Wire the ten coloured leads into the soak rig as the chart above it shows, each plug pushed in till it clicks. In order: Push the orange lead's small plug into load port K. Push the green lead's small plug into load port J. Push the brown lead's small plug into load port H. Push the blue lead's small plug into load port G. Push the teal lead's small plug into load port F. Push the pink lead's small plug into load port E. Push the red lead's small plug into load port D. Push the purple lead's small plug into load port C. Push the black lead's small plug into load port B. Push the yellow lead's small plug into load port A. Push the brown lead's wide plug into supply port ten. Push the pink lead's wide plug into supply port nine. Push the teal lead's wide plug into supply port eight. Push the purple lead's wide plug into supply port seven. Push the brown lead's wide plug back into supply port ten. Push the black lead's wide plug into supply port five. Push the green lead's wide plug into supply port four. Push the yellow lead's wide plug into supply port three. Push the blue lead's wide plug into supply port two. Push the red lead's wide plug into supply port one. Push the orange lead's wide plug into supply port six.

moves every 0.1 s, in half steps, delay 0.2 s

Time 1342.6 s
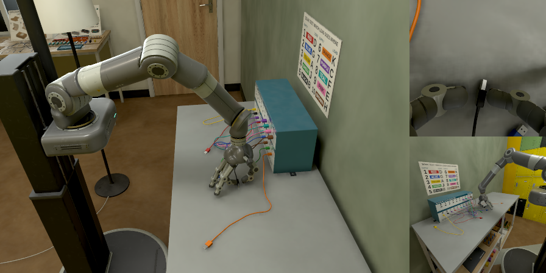C534 R525721492500598482405495469020t500477658i530605671m500520660r470605671e466580472

hold
hold
Rr500500501
Rr500500501
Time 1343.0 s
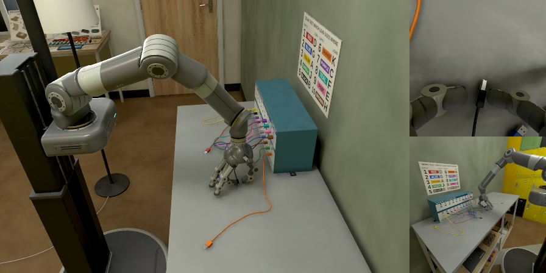C534 R525721492500598482405495469020t500477658i530605671m500520660r470605670e466580472

hold
hold
Rr500499500
hold
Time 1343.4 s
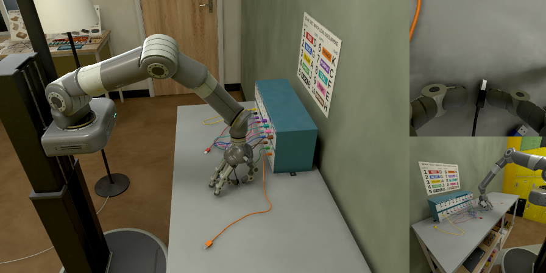C534 R525721492500598482405495469020t500477658i530605671m500520660r470606671e466580472

hold
hold
hold
Rr500499501
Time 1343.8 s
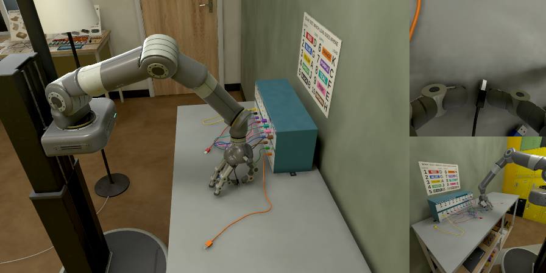C534 R525721492500598482405495469020t500477658i530605671m500520660r470605671e466580472

hold
hold
hold
hold
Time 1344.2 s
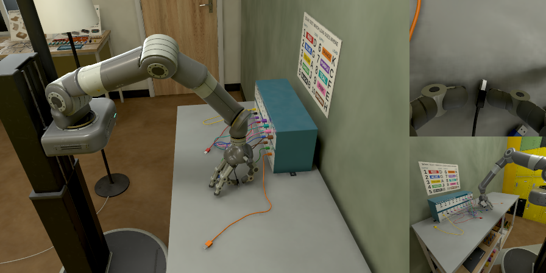C534 R525721492500598482405495469020t500477658i530605671m500520660r470605671e466580472

hold
hold
Rr500498500
hold
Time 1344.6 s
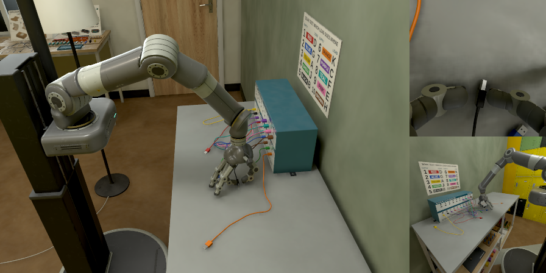C534 R525721492500598482405495469020t500477658i530605671m500520660r470605671e466580472

hold
Rr500498501
Rr500499501
hold
